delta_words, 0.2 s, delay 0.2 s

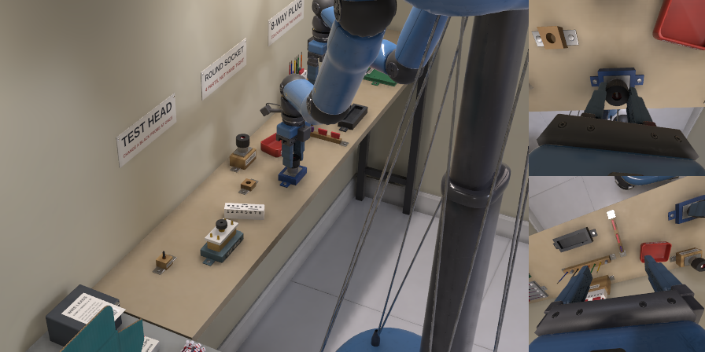R 173 1120 2187, 0 100 0, -57 0 -82, 94. L 85 1261 1964, 0 100 0, 65 0 76, 37. Base. Camera 1321, 0 56 83, 100 0 0

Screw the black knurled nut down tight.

R left 1 L down 1 cw 25 open 12 B500500500
